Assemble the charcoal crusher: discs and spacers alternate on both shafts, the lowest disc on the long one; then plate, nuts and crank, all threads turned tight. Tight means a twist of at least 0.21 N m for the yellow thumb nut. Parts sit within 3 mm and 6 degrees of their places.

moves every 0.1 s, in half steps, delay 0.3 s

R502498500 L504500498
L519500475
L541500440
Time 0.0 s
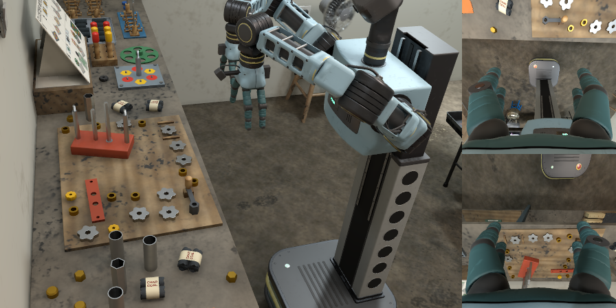C536 R511693614500600500529500404112t519434631i519566631m481566631r481434631e542651682 L518672533500600500471500596111t519566631i519434631m481434631r481566631e577632486

L563498407
L574498388
L578498384e586526417
L576498384e588532425
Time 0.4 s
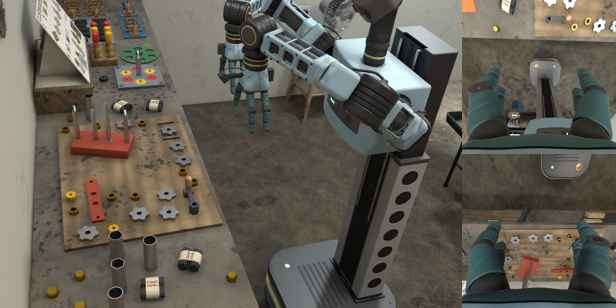C536 R510693614500600500529500404112t519434631i519566631m481566631r481434631e542651682 L521672528500600500471500596111t519566631i519434631m481434631r481566631e579632483

R502500500 L576498386e589536433
L576500386e587544441
L574500390
L571500398
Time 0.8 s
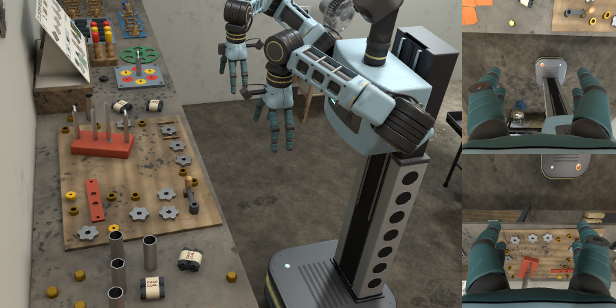C536 R511693614500600500529500404112t519434631i519566631m481566631r481434631e542651682 L534672509499600501471499596111t519566631i519434631m481434631r481566631e594637468

L556500417
L539498444
L522498469
hold
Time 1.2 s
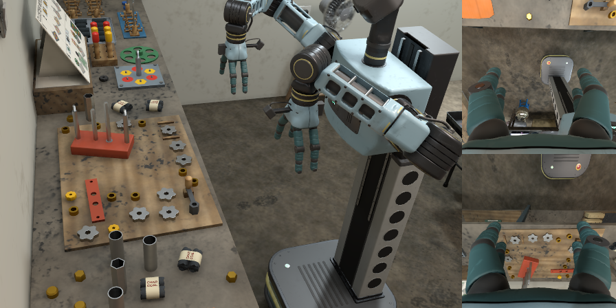C536 R511693614500600500529500404112t519434631i519566631m481566631r481434631e542651682 L546672491499600501471499596111t519566631i519434631m481434631r481566631e609645459

hold
hold
hold
hold
